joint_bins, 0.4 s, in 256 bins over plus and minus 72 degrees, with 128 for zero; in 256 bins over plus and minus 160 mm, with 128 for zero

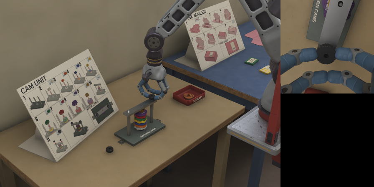R joints -36 28 113 0 39 17, 694 294 908, 0 0 -100, 95 31 0, 21, tips 19 -20 131, 18 17 131, -18 6 127, -18 -6 128. Torso joints 394. Base. Camera -291 1374 1746, 61 -62 -49, -71 -70 1

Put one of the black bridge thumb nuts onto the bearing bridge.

126 126 131 127 127 222 13 128 128 128 128 128 128 128 128 128 128 128 128 128 128 128 128
